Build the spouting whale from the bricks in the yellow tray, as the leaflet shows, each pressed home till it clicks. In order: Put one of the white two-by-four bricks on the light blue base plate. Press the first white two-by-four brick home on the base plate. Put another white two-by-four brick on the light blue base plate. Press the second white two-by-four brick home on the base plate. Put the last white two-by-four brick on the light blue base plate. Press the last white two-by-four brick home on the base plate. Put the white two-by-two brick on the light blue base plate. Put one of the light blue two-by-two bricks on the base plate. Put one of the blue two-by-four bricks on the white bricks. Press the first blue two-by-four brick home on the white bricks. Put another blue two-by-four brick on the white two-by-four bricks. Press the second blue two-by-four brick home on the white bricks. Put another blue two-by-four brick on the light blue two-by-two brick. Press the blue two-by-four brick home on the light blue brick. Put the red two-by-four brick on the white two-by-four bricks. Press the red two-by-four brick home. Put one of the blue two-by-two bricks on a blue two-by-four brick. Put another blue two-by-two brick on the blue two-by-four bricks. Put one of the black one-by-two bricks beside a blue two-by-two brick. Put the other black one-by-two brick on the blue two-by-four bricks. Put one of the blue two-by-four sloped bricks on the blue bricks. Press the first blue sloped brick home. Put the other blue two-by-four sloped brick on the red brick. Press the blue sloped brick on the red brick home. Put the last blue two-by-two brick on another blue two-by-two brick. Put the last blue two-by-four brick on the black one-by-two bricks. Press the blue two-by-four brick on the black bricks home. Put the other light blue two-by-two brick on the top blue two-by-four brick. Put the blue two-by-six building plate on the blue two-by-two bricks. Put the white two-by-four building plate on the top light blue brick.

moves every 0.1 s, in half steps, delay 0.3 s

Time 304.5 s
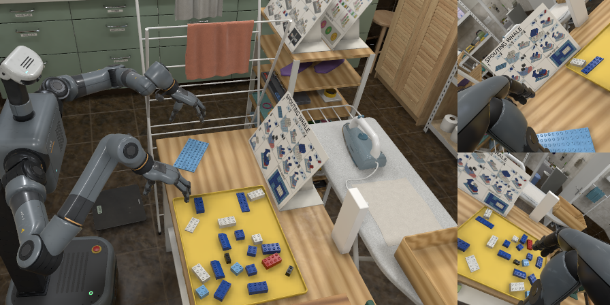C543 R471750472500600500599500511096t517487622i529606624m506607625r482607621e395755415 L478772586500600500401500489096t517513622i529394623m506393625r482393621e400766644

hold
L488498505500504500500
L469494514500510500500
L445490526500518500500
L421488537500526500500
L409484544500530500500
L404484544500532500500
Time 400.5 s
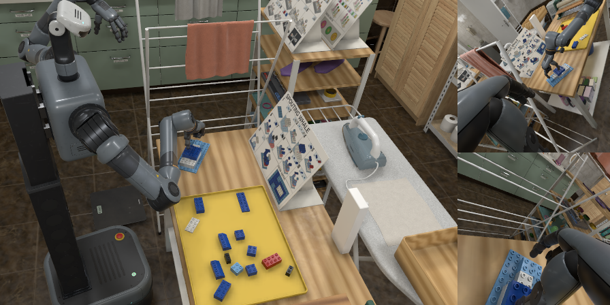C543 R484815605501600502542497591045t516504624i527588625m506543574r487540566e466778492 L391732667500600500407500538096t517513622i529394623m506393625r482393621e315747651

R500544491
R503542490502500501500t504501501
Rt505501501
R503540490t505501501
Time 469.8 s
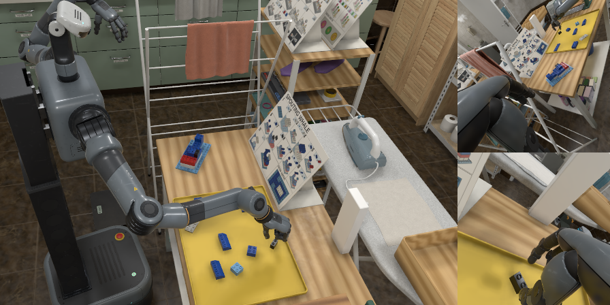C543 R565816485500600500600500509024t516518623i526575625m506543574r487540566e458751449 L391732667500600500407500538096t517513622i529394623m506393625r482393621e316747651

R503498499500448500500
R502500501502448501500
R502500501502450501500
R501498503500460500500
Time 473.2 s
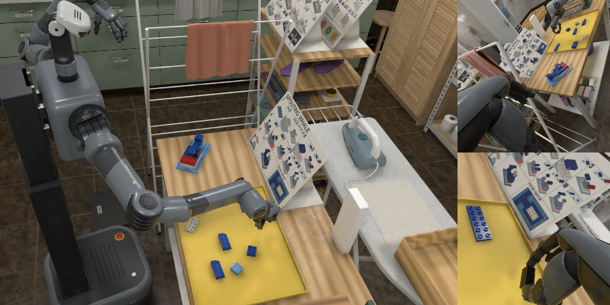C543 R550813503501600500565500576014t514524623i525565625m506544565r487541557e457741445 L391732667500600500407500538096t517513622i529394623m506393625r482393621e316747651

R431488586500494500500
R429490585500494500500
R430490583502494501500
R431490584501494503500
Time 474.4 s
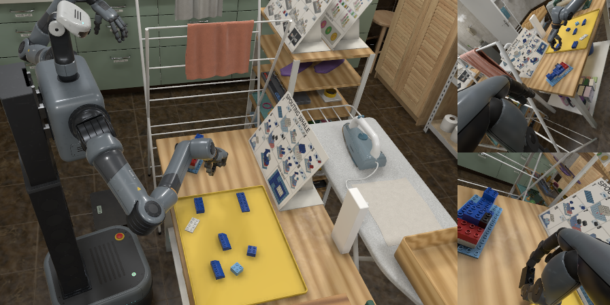C543 R504806560500600501554499584014t516524623i525565625m506545563r486542556e459760456 L391732667500600500407500538096t517513622i529394623m506393625r482393621e316747651

R430498583500494500500
R433502581500494500500
R448510564500494500500
R466516541
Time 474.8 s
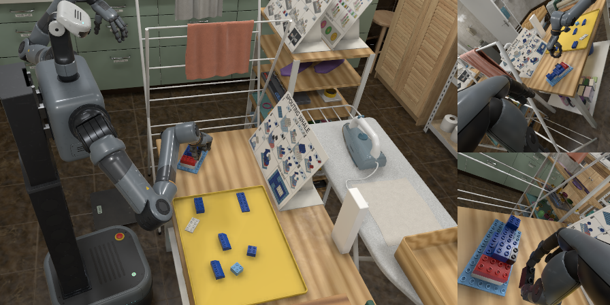C543 R486805581500600500550500587014t516524623i525565625m506545563r486542556e463771471 L391732667500600500407500538096t517513622i529394623m506393625r482393621e316747651

R482512518
hold
hold
hold
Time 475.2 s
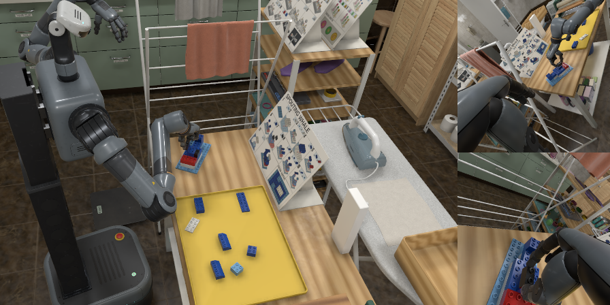C543 R478807591501600500548500588014t516524623i525565625m506545563r486542556e463776480 L391732667500600500407500538096t517513622i529394623m506393625r482393621e316747651

hold
hold
R501506503499502502500
R502512505497504501500
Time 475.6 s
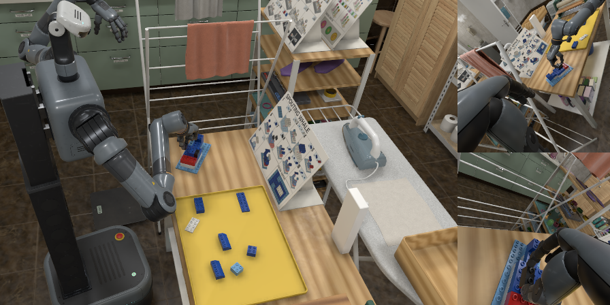C543 R478808591500600500548500588014t516524623i525565625m506545563r486542556e463776480 L391732667500600500407500538096t517513622i529394623m506393625r482393621e316747651

R501518503497504501500e504500506
R502522501
R504520497
R505514498
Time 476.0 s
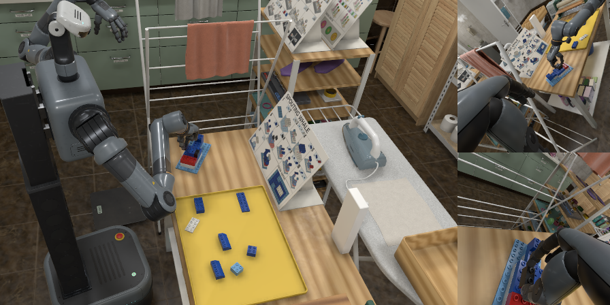C543 R478810592500600499549501587014t516524623i525565625m506545563r486542556e464777481 L391732667500600500407500538096t517513622i529394623m506393625r482393621e316747651

R504512497
R500510500
R500510500
R500510500
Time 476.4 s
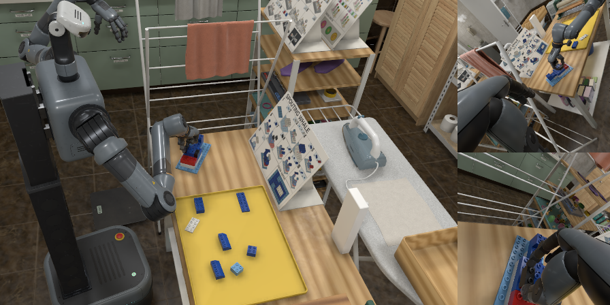C543 R479814591499600499550501587014t516524623i525565625m506545563r486542556e463777481 L391732667500600500407500538096t517513622i529394623m506393625r482393621e316747651

R500514500
R500520500
hold
hold
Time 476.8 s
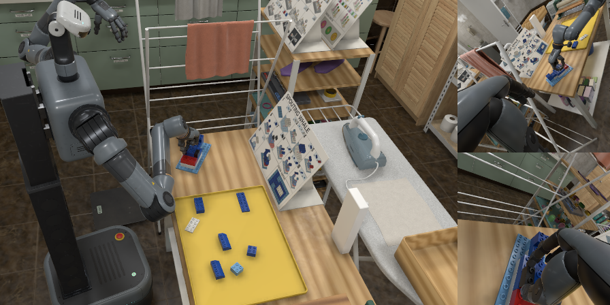C543 R479815591500600499550501587014t516524623i525565625m506545563r486542556e462778481 L391732667500600500407500538096t517513622i529394623m506393625r482393621e316747651

hold
R500508500t503511498i499491498
R498500499t500501500i500500501
R500498500t500499500i500501500
R500494500t500501500i500499499
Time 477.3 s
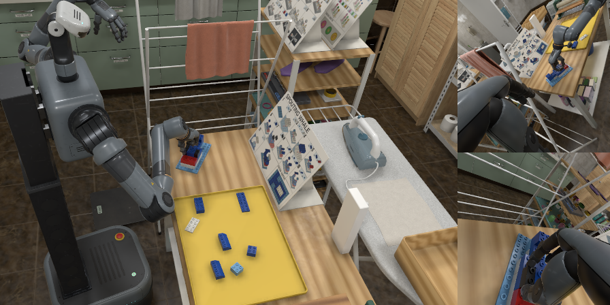C543 R479815591500600499550501587015t516524623i525565625m506545563r486542556e462778481 L391732667500600500407500538096t517513622i529394623m506393625r482393621e316747651

R501476498t501500500i500499499
R503456490500498500500t500499500i500500499
R518460455500492500500t501493500i501508500m500500502r500499502
R533476420500484500500t500488500i501514501m500500506r500499505
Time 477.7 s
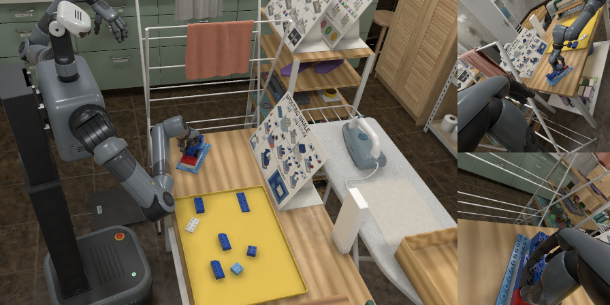C543 R479813591499600499550501587016t516523624i525566625m506545563r486542556e463777481 L392732667500600500407500538096t517513622i529394623m506393625r482393621e316747651

R538490401500480500500t501485500i502517501m500498507r500499505
R541498395502482501500t501484500i502517500m500499507r500499506 L502498496
R540504397502482501500t500490500m500500505r500499505
R541506400500480500500t500495500m500501504 L499500502
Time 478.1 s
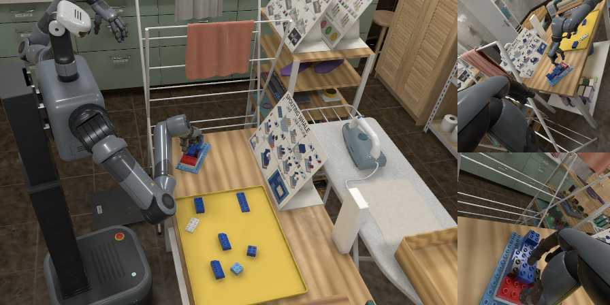C543 R485807576500600499540501592034t516511624i527580625m506544569r487541561e463767465 L391732667500600500407500538096t517513622i529394623m506393625r482393621e316747651

R541506400499480502500r500500502
R542508398499480502500
R542508398500482500500r500500501
R540510397500482500500
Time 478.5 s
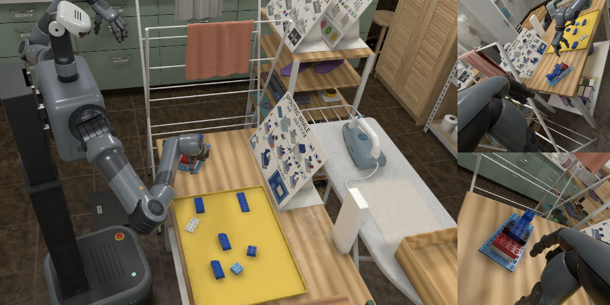C543 R492808556500600500528500596049t517501624i528590625m506544574r487540566e458746447 L392732667500600500407500538096t517513622i529394623m506393625r482393621e316747651

R540510397499480502500
R542510398497480501500
R539510399499482502500 L500500500
R539510399499480502500
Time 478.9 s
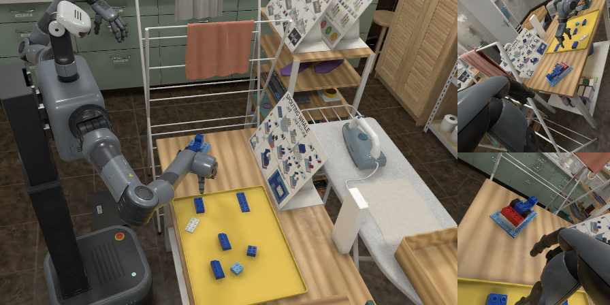C543 R501810534500600500513500599050t517501624i528591625m506544575r487540567e454725441 L392732667500600500407500538096t517513622i529394623m506393625r482393621e316747651

R537508398500480500500
R537510398499480502500
R537512398499480502500
R536516404499480502500
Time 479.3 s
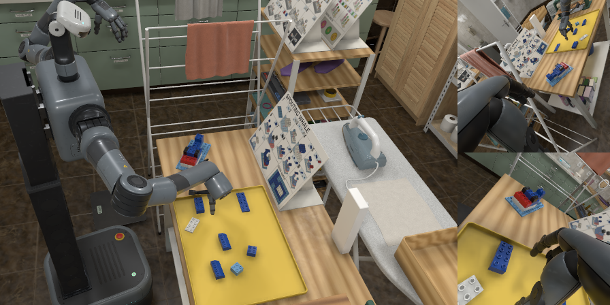C543 R511811509501600500497500600050t517501624i528591625m506544575r487540567e452721440 L391732667500600500407500538096t517513622i529394623m506393625r482393621e316747651

R527522427499484502500e505536503
R517524453499490502500
R507516477
hold
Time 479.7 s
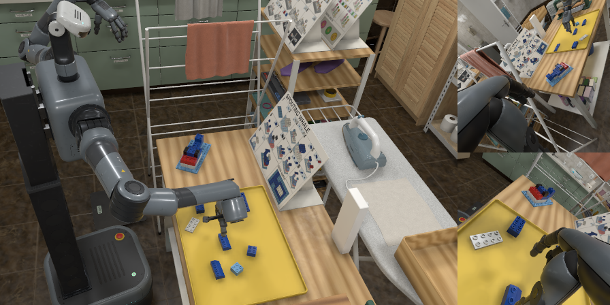C543 R519814489500600501483499599050t517501624i528591625m506544575r487540567e452728440 L392732667500600500407500538096t517513622i529394623m506393625r482393621e316747651

hold
hold
R500514500
R501526498500498500500
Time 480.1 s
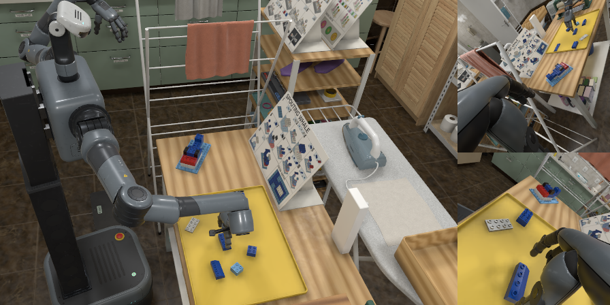C543 R520816486500600500481500598050t517501624i528591625m506544575r487540567e452730440 L392732667500600500407500538096t517513622i529394623m506393625r482393621e316747651

R498530499
R500528500t500501500i500497500
R500524500t500504500i499495500
R500518500i499495500
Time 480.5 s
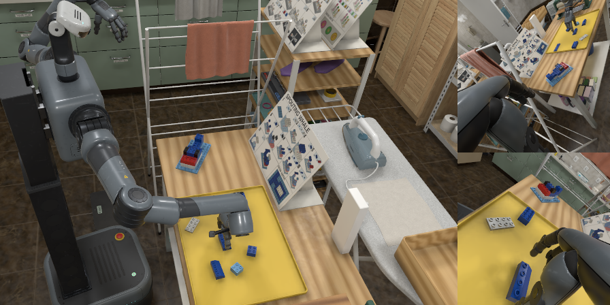C543 R520820485500600500480500598050t517501624i528591625m506544575r487540567e453734441 L392732667500600500407500538096t517513622i529394623m506393625r482393621e316747651

R500512500t500504500i499495500
R500506500t500503500i499495500
Rt500503500i499495500
Rt500503500i500500501
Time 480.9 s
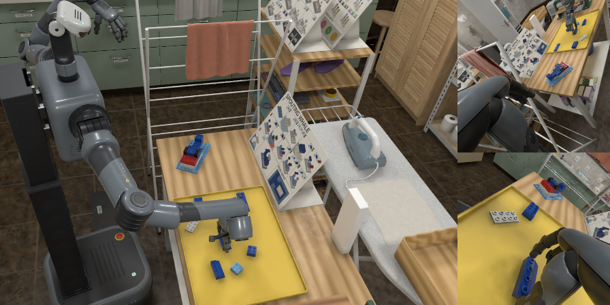C543 R520825485500600500480500598043t517505624i527585625m506544575r487540567e453737441 L391732667500600500407500538096t517513622i529394623m506393625r482393621e316747651

Rt500505500i499494500m500500499r500500499
Rt501513500i499486499m500500497r500500497
Rt501519499i498479497
Rm500500497r500500497
R500496500t502521498i498480496m500500497r500500497
R500480500t503521498m500500497r500500497
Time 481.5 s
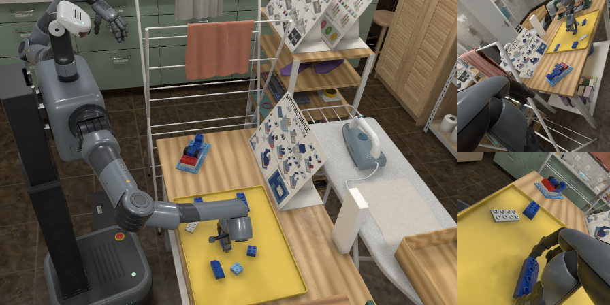C543 R520825485500600500480500598039t516507624i527581625m506544572r487540564e453737441 L392732667500600500407500538096t517513622i529394623m506393625r482393621e316747651

R497460505500498500500t504520498m500500497r500500497
R490452533500492500500
R481454566500484500500m500500497r500501497
R474466588500478500500e513488506
